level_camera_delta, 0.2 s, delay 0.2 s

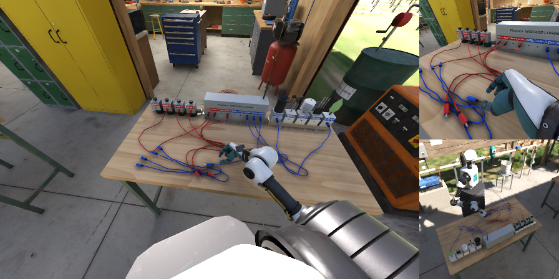R 57 578 388, -64 77 -5, -8 0 100, 10, tips 15 29 124, 16 64 125, 6 44 74, -10 40 66, -21 39 60. Base. Head -22 48. Camera 635, 0 75 66, 100 0 0

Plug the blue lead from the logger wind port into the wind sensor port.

R473517497500503500500t500499500i500500500m500500500r500500500l501500499 B500500500
